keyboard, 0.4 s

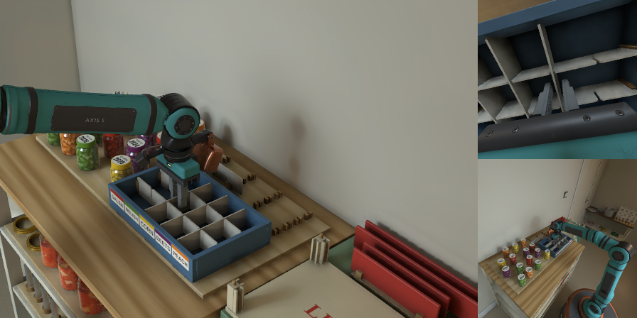R -118 882 1236, 0 100 0, -63 0 78, 19. Camera 946, 2 53 85, 100 -3 0

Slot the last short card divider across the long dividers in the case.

> d1 r25 w2 e2
